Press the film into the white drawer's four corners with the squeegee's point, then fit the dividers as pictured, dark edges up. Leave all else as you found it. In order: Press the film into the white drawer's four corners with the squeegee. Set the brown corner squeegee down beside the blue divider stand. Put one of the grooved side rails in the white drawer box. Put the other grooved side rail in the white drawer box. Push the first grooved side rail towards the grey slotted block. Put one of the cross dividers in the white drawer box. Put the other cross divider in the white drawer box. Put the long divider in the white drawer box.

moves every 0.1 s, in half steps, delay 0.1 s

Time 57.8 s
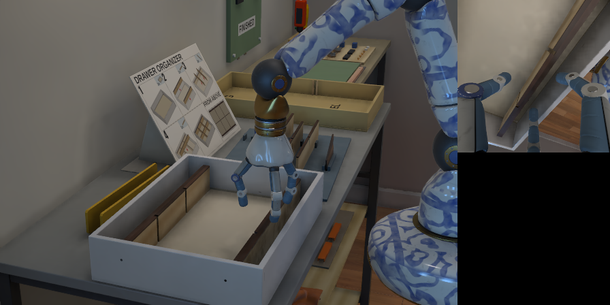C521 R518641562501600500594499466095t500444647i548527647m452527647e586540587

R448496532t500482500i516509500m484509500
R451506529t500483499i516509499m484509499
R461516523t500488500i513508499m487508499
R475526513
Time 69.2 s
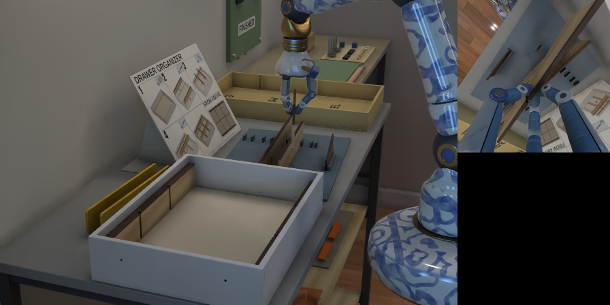C521 R535626657500600500400500502000t500490645i504505645m494505644e590541601

R436500396498460501500
R437500393498460501500i467477463
R441500392498462501500
R442500389498462501500
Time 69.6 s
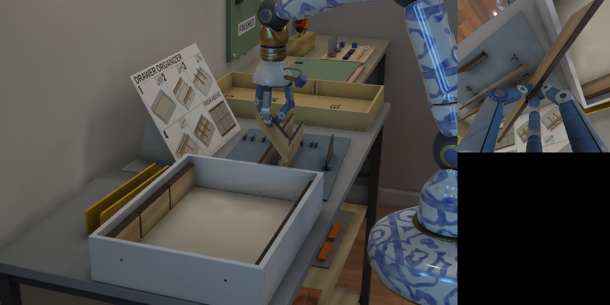C521 R521626634501600500404500473000t500490645i504505645m494505644e588540595

R446500388498462501500
R448500387500462500500
R452500386500462500500
R454500387498462501500
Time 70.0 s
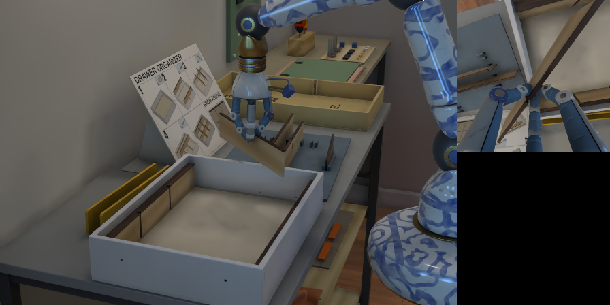C521 R510626610501600500415501447000t500490645i504505645m494505644e584541590

R457500384498462501500
R459500383498462501500
R462502380498462501500
R465500381498462501500
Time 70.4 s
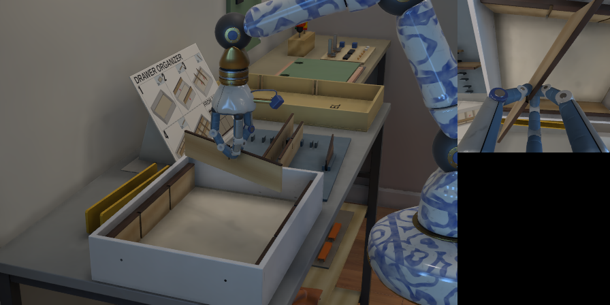C521 R501626585501600500434501425000t500490645i504505645m494505644e578543585

R469500381499462503500
R473502386499464503500i467476464m533479465
R477506404498470501500
R483510425498476501500
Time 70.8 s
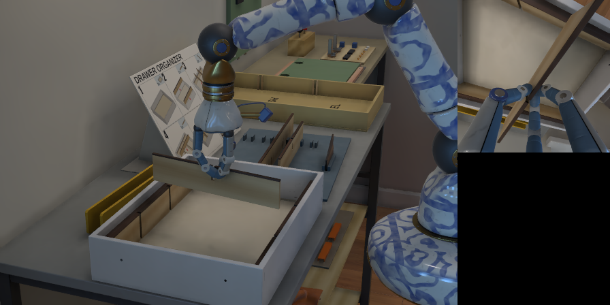C521 R495627560501600500456500410000t500490645i504505645m494505644e570547580

R489510453498484501500
R495508476498492501500
R498506490
R499504498
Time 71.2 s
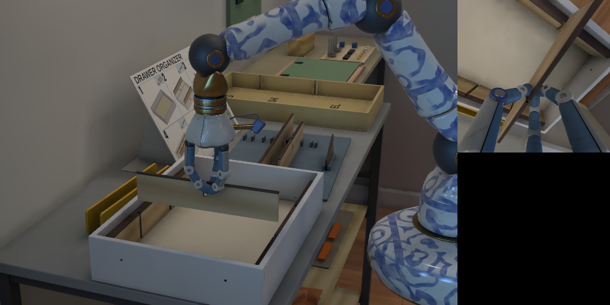C521 R493629551501600499466500406000t500490645i504505645m494505644e567549578

R500502500
hold
hold
hold
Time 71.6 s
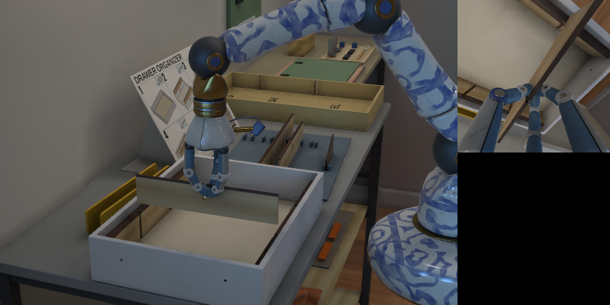C521 R493630551501600499466499406000t500490645i504505645m494505644e567549578

R499508503
R499516503
R498520501501500497500t500532475i468475464
R498520501503500497500
R498518501
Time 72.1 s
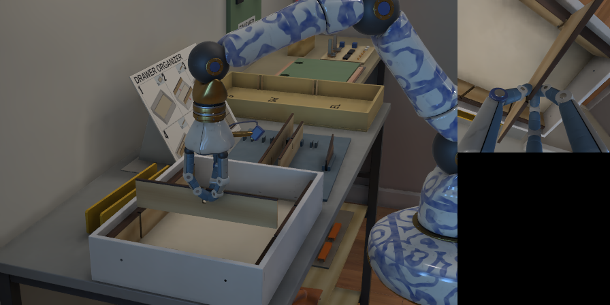C521 R493633551502600500466500406000t500490645i504505645m495505644e565551578

R498512501
R499508503
R498508501
R498508501
